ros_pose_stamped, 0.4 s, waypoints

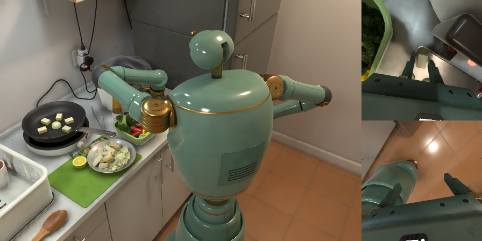R 182 -321 711, 0 0 -100, 0 -100 0, 110. L 452 116 887, 8 11 -99, 77 -64 -1, 34. Base. Camera -798 551 1869, 71 -33 -61, -41 -91 1
right_pose: {position: {x: 0.1820, y: -0.3207, z: 0.7109}, orientation: {x: 1.000, y: 0.000, z: 0.000, w: 0.000}}
right_gripper: {position: 0.1100}
left_pose: {position: {x: 0.4517, y: 0.1160, z: 0.8869}, orientation: {x: -0.903, y: -0.425, z: -0.059, w: 0.033}}
left_gripper: {position: 0.0336}
base: {forward: 0.0000, left: 0.0000, turn_left: 0.000}

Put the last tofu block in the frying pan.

right_pose: {position: {x: 0.1816, y: -0.3204, z: 0.7113}, orientation: {x: 1.000, y: 0.000, z: 0.000, w: 0.000}}
left_pose: {position: {x: 0.4525, y: 0.1158, z: 0.8865}, orientation: {x: -0.905, y: -0.420, z: -0.061, w: 0.030}}
left_gripper: {position: 0.0296}
base: {forward: 0.0000, left: 0.0005, turn_left: -0.001}
